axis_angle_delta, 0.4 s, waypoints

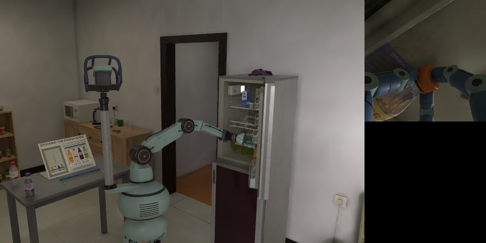R -68 -837 1151, -71 -70 -9, -64 60 48, 20, tips 0 -18 145, 13 9 146, -17 12 146. Base. Camera -1882 352 1761, 92 -32 -21, -32 -95 0

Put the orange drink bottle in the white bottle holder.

position: 0.0 -0.4 -0.9; rotation: 0.65 -0.57 0.51 0.9; gripper: 0.6; thumb: 0.0 2.0 -1.1; index: -2.3 -1.1 -1.4; middle: 2.7 -1.5 -1.8
